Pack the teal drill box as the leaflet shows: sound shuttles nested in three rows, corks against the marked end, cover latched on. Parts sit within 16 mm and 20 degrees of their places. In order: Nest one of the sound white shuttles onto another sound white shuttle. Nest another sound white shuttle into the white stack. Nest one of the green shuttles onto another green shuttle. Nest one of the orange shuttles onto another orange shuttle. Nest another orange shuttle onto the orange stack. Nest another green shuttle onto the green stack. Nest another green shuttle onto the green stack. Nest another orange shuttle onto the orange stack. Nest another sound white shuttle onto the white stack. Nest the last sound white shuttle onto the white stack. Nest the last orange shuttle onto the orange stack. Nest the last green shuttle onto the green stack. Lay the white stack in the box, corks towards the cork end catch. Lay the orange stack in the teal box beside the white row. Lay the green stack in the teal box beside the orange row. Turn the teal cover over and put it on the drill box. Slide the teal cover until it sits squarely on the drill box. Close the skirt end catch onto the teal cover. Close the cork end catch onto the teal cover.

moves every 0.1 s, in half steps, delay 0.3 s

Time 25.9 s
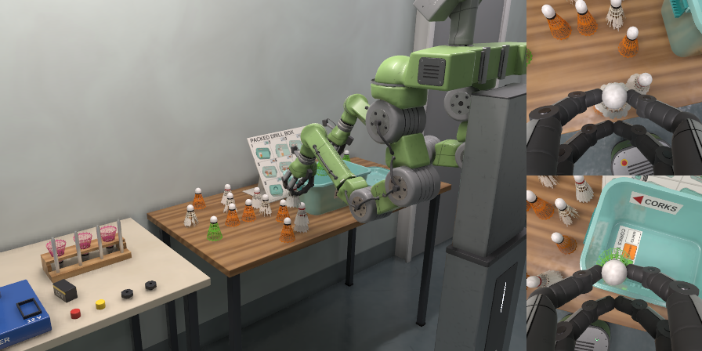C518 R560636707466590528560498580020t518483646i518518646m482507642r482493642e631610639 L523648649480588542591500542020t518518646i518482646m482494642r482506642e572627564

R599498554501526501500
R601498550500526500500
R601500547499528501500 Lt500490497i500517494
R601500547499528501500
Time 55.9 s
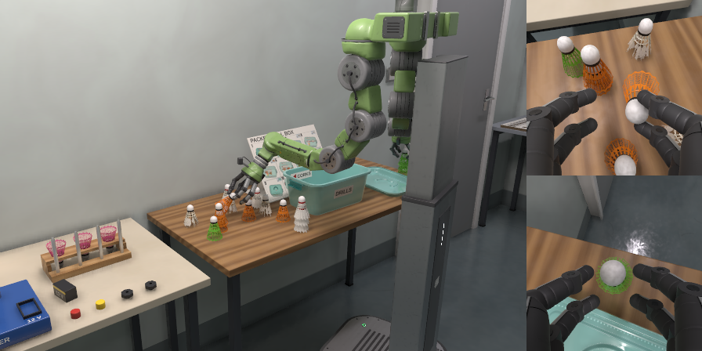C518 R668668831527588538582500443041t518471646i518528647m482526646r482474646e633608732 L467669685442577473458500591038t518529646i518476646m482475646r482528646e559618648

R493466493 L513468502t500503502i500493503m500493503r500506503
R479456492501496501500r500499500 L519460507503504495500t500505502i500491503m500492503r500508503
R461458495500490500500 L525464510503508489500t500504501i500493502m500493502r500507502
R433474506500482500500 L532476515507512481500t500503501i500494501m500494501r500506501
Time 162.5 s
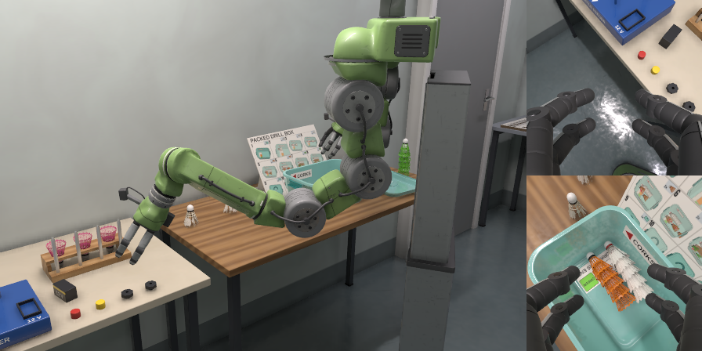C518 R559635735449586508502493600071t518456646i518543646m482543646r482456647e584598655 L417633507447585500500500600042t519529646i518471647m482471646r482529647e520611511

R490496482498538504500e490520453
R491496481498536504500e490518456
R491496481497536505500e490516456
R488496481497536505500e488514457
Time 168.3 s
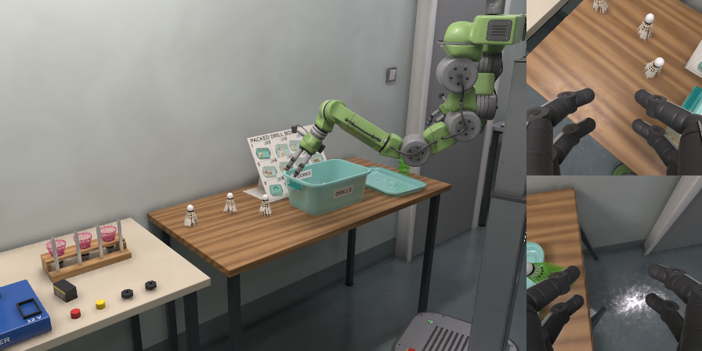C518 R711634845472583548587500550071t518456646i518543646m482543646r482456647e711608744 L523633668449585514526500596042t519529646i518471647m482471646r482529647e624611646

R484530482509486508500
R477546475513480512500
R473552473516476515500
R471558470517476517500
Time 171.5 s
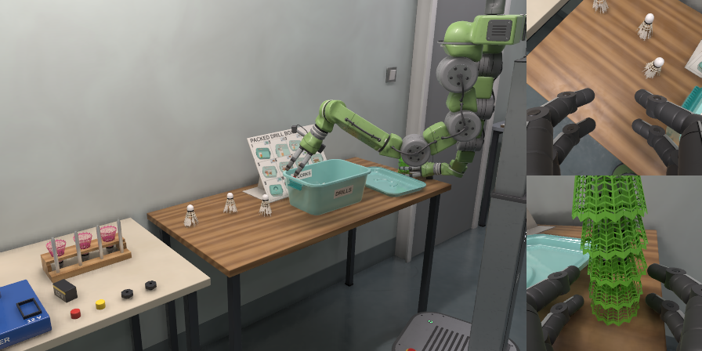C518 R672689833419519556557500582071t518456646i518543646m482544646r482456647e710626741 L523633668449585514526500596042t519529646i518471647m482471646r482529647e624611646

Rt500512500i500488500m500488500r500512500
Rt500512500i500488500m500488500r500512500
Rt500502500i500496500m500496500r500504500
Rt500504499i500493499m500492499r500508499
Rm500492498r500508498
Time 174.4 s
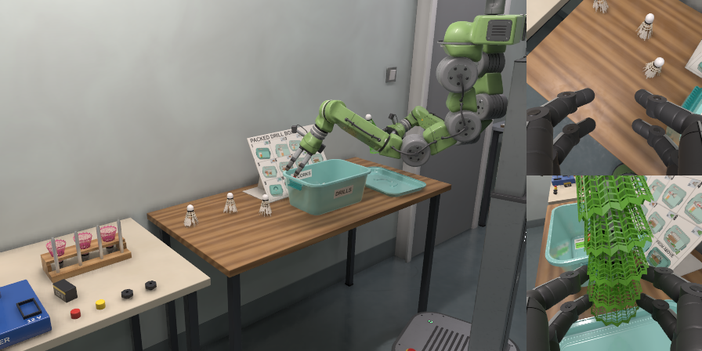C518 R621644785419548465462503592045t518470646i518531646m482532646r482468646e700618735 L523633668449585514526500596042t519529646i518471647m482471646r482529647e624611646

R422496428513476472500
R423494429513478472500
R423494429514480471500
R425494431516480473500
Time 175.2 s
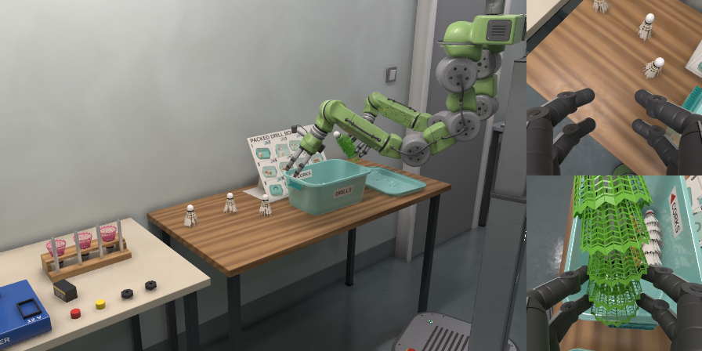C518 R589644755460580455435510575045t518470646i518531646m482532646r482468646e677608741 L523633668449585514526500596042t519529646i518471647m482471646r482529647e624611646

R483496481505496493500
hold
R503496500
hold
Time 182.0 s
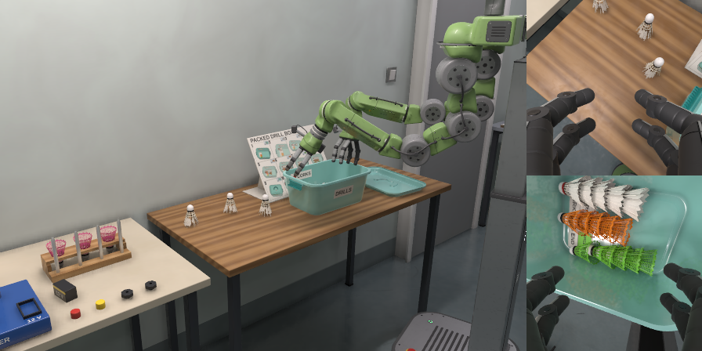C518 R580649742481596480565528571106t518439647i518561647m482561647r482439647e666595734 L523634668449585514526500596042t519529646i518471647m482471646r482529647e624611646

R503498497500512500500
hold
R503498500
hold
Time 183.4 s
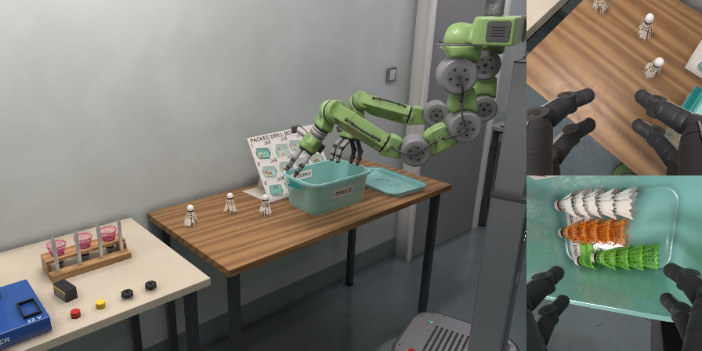C518 R580648741478596484577528558106t518439647i518561647m482561647r482439647e669596732 L523633668449585514526500596042t519529646i518471647m482471646r482529647e624611646

R503498500e494518503 Le487520504
Re494516503 L503498500e489518502
R503500500e494510503 Le490514501
Re494506503
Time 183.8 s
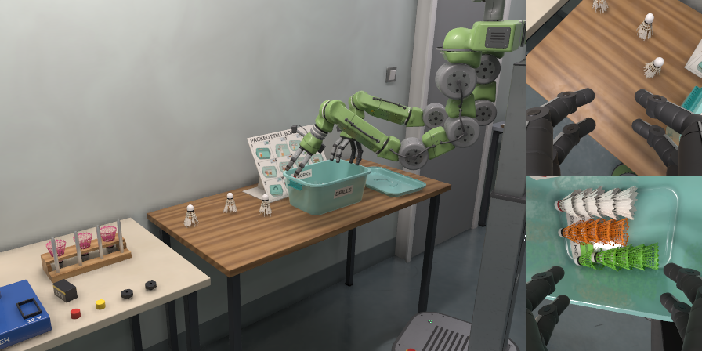C518 R580648741478596484577528558106t518439647i518561647m482561647r482439647e668600732 L523633668449585514526500596042t519529646i518471647m482471646r482529647e623614646

hold
hold
hold
hold
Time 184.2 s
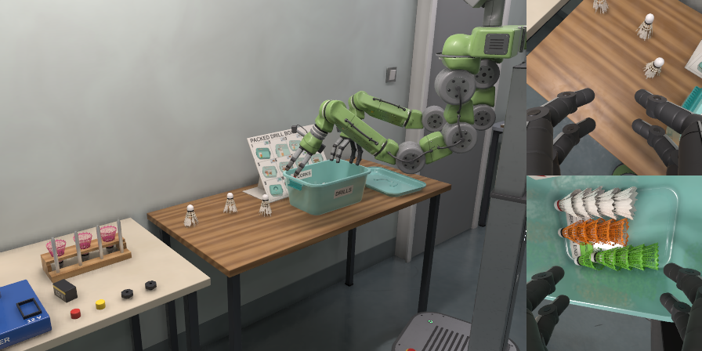C518 R580649741478596484577528558106t518439647i518561647m482561647r482439647e668602732 L523633668449585514526500596042t519529646i518471647m482471646r482529647e621618646

R508526500
R513554499
R517574501
R515576502500500500500
R514578501
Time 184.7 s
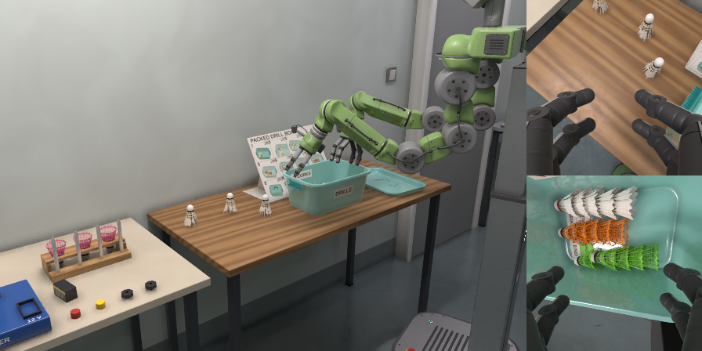C518 R581650741478596484577528558106t518439647i518561647m482561647r482439647e668603732 L523633668449585514526500596042t519529646i518471647m482471646r482529647e621617646

R511574501
R508564500
R506552500
R504538499
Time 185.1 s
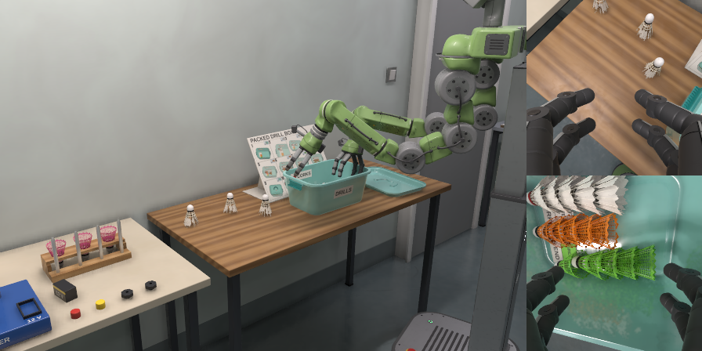C518 R583666741479596483577527558106t518439647i518561647m482561647r482439647e671610731 L523633668449585514526500596042t519529646i518471647m482471646r482529647e621617646

R501528499
R495514494
R489502488
R484498482
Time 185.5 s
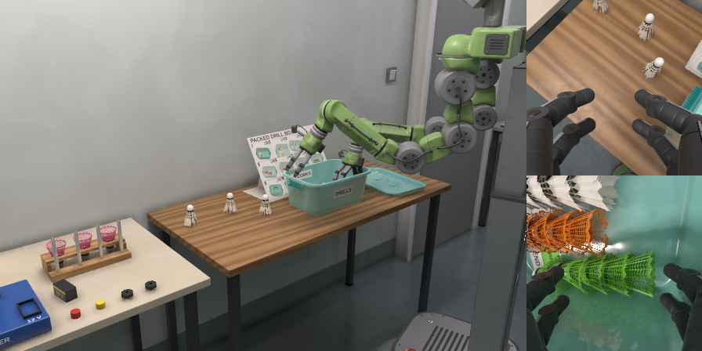C518 R584678741479596483577527558106t518439647i518561647m482561647r482439647e672614731 L523633668449585514526500596042t519529646i518471647m482471646r482529647e621618646

R481500479
R477498477
R474496477
R474498477
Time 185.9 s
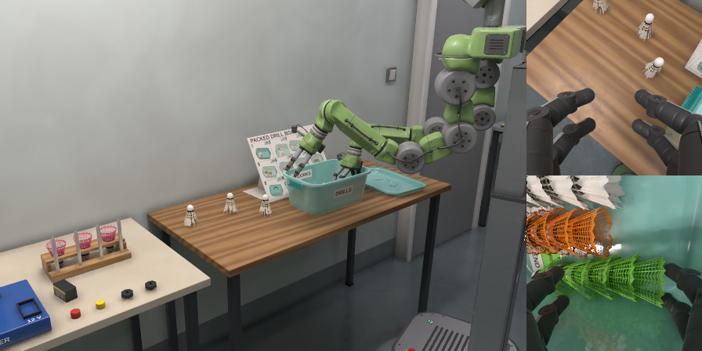C518 R582680739478596484577527558106t518439647i518561647m482561647r482439647e670614731 L523633668449585514526500596042t519529646i518471647m482471646r482529647e621618646

R476498476
R479500476
R479498479
R480498480
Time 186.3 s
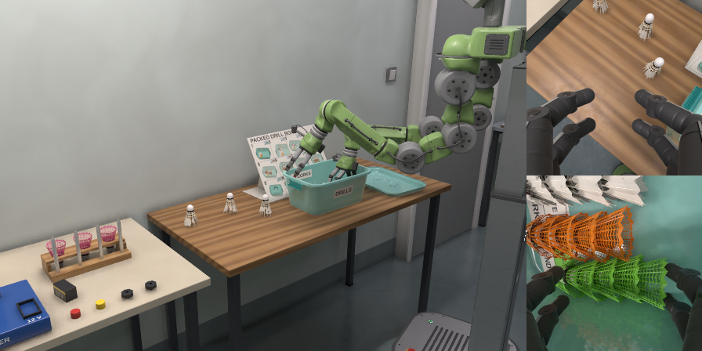C518 R576680734478596484577527558106t518439647i518561647m482561647r482439647e665612730 L523633668449585514526500596042t519529646i518471647m482471646r482529647e621618646

R483496483
R488498487
R493498493
R505494506
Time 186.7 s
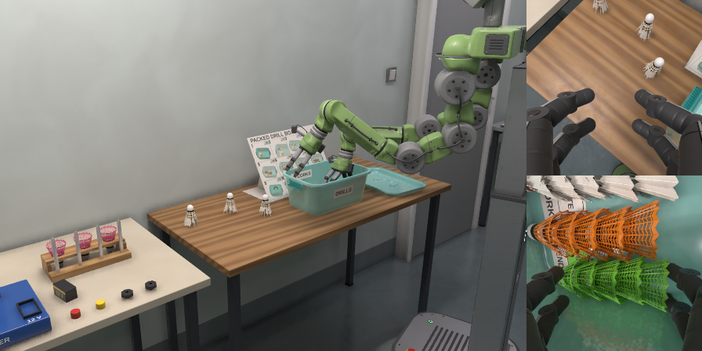C518 R571680729478596484577527558106t518439647i518561647m482561647r482439647e660611729 L523633668449585514526500596042t519529646i518471647m482471646r482529647e621618646

R519492521
R525490534e519510512
R520490544e510506518
R497496554e486496523
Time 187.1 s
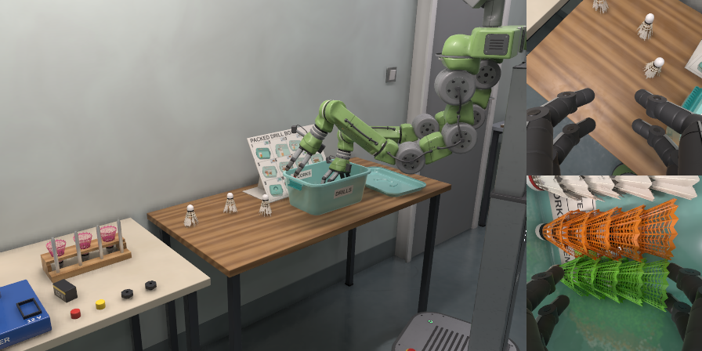C518 R569680728478596484577527558106t518439647i518561647m482561647r482439647e659610728 L522634668449585514526500596042t519529646i518471647m482471646r482529647e621618646

R474500558 Le500494500
R463504557
R460502557
R463504552
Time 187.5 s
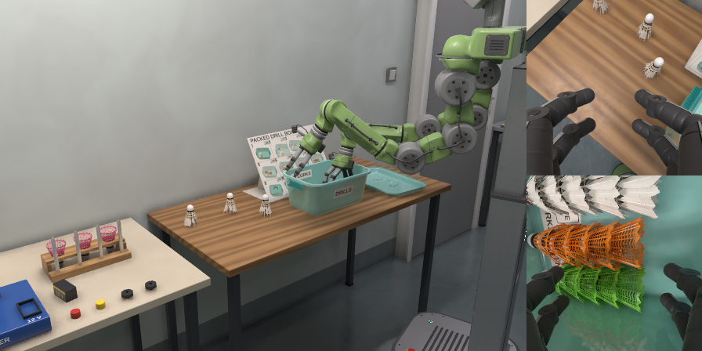C518 R572678737478596484577527558106t518439647i518561647m482561647r482439647e661611731 L523633668449585514526500596042t519529646i518471647m482471646r482529647e621618646

R466500546
R475500538
R483500529
R487500512
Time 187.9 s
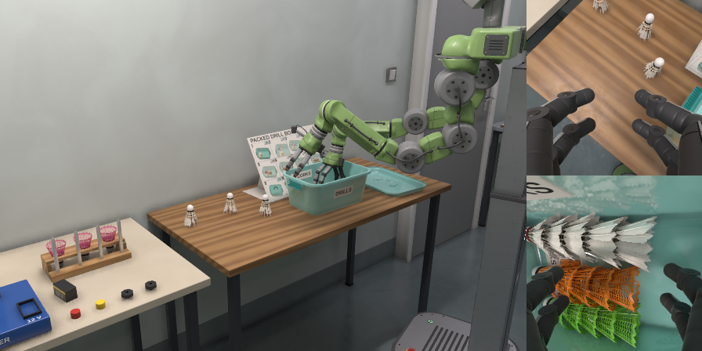C518 R563680748479596483577527558106t518439647i518561647m482561647r482439647e650605738 L522634668449585514526500596042t519529646i518471647m482471646r482529647e621617646

R486498496
R482498486
R483498483
R483496483
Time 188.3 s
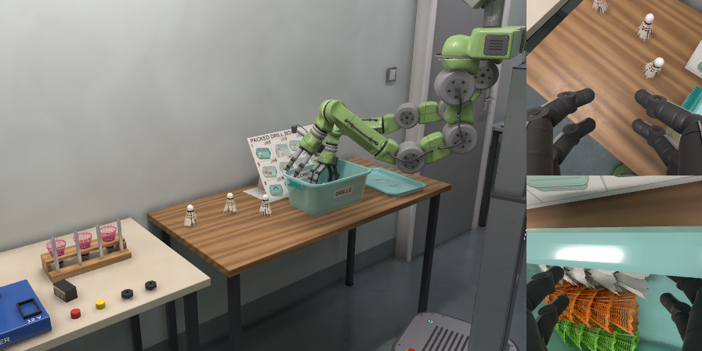C518 R558680754479596483577527558106t518439647i518561647m482561647r482439647e643600742 L523633668449585514526500596042t519529646i518471647m482471646r482529647e621617646

R487498485
R489498488
R493496493
R504484502
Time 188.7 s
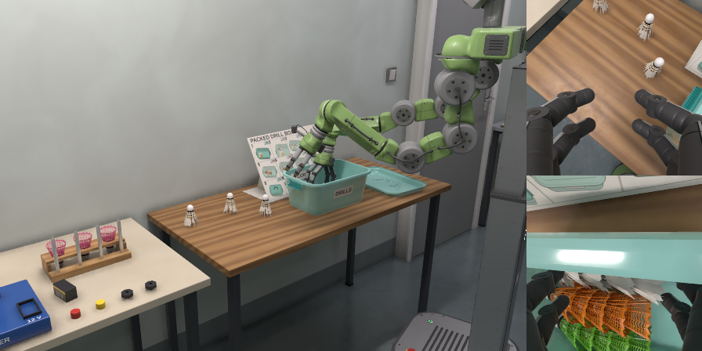C518 R554680751479596484577527558106t518439647i518561647m482561647r482439647e639597741 L523633668449585514526500596042t519529646i518471647m482471646r482529647e621617646

R518474508
R529460512
R531444510e533512500
R525428504
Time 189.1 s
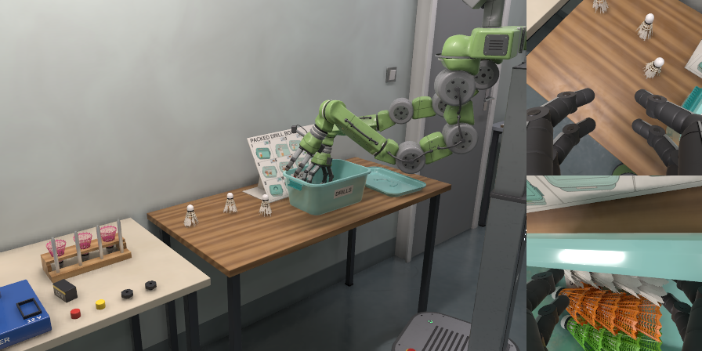C518 R552679750478596484577527558106t518439647i518561647m482561647r482439647e637596741 L522634668449585514526500596042t519529646i518471647m482471646r482529647e621617646

R519414497
R515408492
R515408492
R515410492
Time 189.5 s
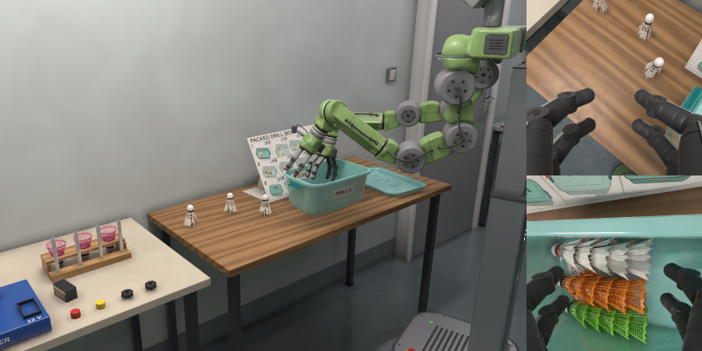C518 R557668752478596484577527558106t518439647i518561647m482561647r482439647e645598740 L523633668449585514526500596042t519529646i518471647m482471646r482529647e621617646

R512416492
R510426494
R512440495
R510454496
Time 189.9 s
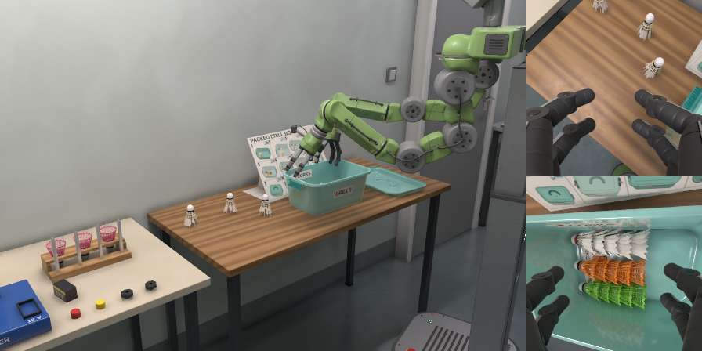C518 R559650750477596484577528558106t518439647i518561647m482561647r482439647e648593739 L522634668449585514526500596042t519529646i518471647m482471646r482529647e621617646

R507468496
R504482499
hold
hold
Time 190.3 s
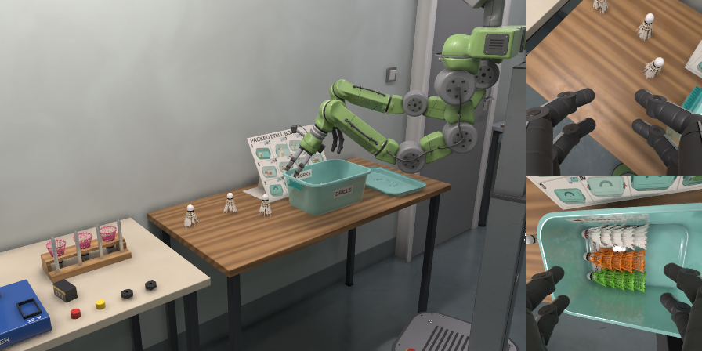C518 R561637749478596484577527558106t518439647i518561647m482561647r482439647e649587738 L523633668449585514526500596042t519529646i518471647m482471646r482529647e621617646

hold
R515504511501484501500t500508500i500495500m500494500r500505500 L498500518502492496500t500506500i500494500m500494500r500506500
R526510523505466503500t500514500i500489500m500489500r500511500 L494502538506484492500t500511500i500489500m500488500r500511500
R534516532510452505500i500488500m500488500r500512500 L487502555508476488500t500511500i500489500r500511500
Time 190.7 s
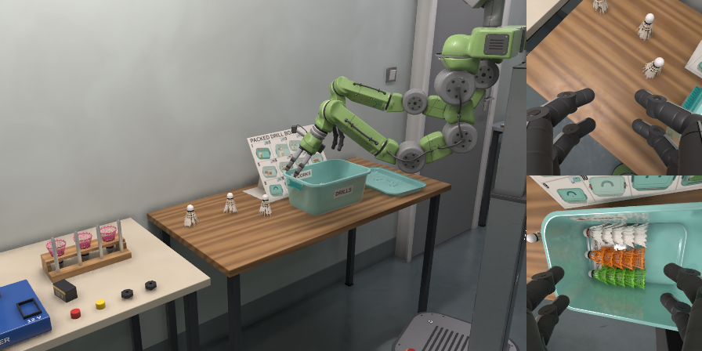C518 R561635749478596484577527558106t518439647i518561647m482561647r482439647e649585738 L522633668449585514526500596042t519529646i518471647m482471646r482529647e621617646

R539518538510444505500i500488500m500488500r500512500e516526515 L485502564509472484500
R544520541510438505500i500488500m500488500r500512500e516530518 L485502570511468482500e466486522
R546520542511436506500t500502500i500488500m500488500r500512500 L483502571511468482500
R547520541512434505500t500505500i500488500m500488500r500512500 L482502573511468482500
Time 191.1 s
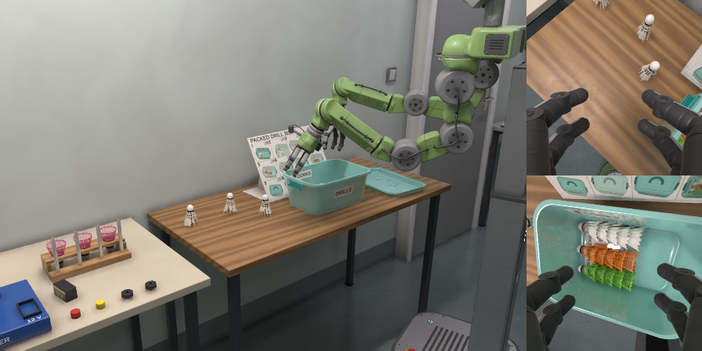C518 R565637753480596483562526574085t518451647i518552647m482552647r482448647e651588740 L521634674453587512516495599060t519538647i518463647m482462646r482537647e617615649

R547522541512434505500t500508500i500488500m500488500r500512500 L482502573511468482500
R546522542512434505500t500509500i500490500m500494500r500510500 L483504571511468482500
R546522542511434506500t500511500i500495500m500495500r500505500 L483502571512466484500
R546520542511434506500t500512500i500497500m500496500r500503500 L483504571512466484500
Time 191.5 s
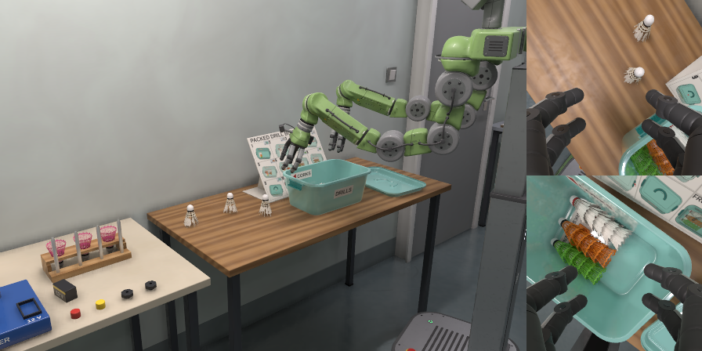C518 R574641761484597482521521595068t518455647i518538647m482538647r482462647e655594743 L517635689462592509491487599065t519541646i518459647m482460646r482540647e606609658

R547520541512434505500t500503500i500494499m500493499r500506499 L483504571512468484500
R547522541512434505500t500501500i500498500m500498500r500502500 L482504570512468484500
R547522541512434505500t500502500i500498500m500499500r500502500 L483504571512468484500
R547520541512434505500t500508499i500494499m500494499r500506499 L482502564511470485500
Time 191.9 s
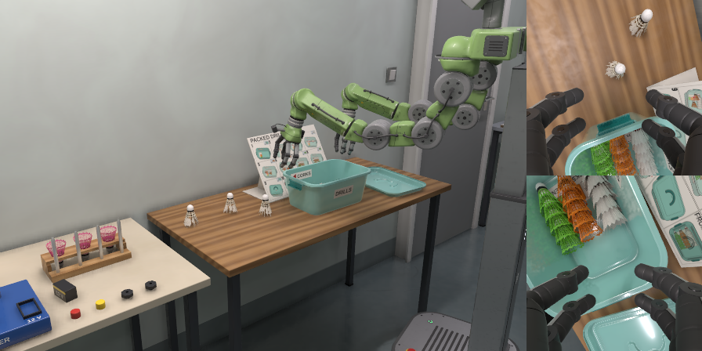C518 R583646770487598484473512596046t518468647i518530647m482530647r482470647e660599746 L513637705473596508466483592065t519541646i518459647m482460646r482540647e596601667

R546520542512434505500t500502500i500501500m500501500r500499500 L485502556511474488500
R546522539512434505500t500501500 L490500543509480489500
R546522539511434506500 L494500532507486493500
R547520541511434506500t500499500 L496498517506492497500
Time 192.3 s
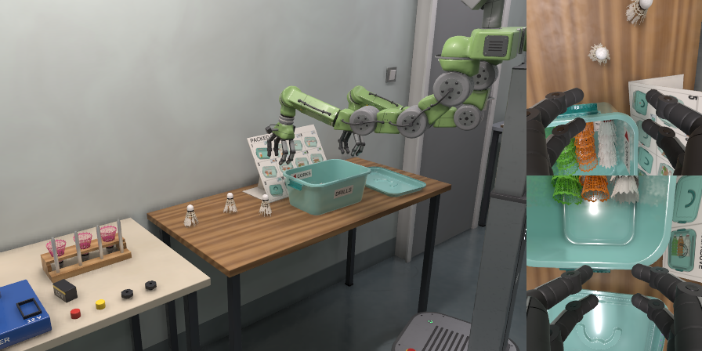C518 R593651779490599488432502573038t518472647i518526646m482526646r482474646e664604747 L509638719484598509443483580065t519541646i518459647m482460646r482540647e586589676

R546520539514436506500 L501500504
R542518535512442505500
R536516532510448505500
R530512524508456503500
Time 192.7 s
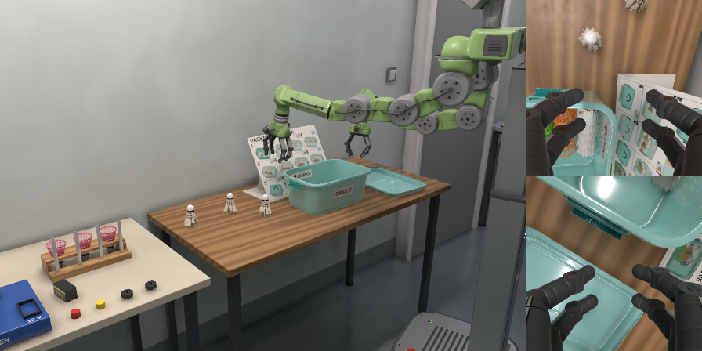C518 R602655788491599491406494533039t518472647i518527646m482528646r482473646e669610749 L507639727489599512433483572065t519541646i518459647m482460646r482540647e582581680

R524510518507468502500
R514506509504482502500
R505502503
hold
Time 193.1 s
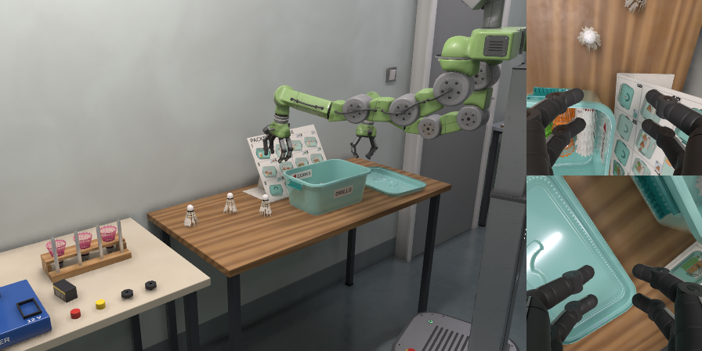C518 R610659795489599495401489494040t518472647i518527646m482528646r482473646e674615750 L507639727488598513433482572065t519541646i518459647m482460646r482540647e582581680

hold
hold
hold
L504498496
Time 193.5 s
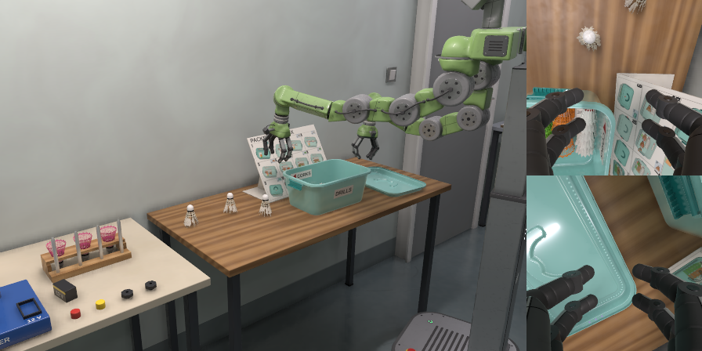C518 R611660797489599495402489486040t518472647i518527646m482528646r482473646e675616750 L507639727488598513433482572065t519541646i518459647m482460646r482540647e582581680

R500498497 L506498495
hold
hold
hold
B496501495
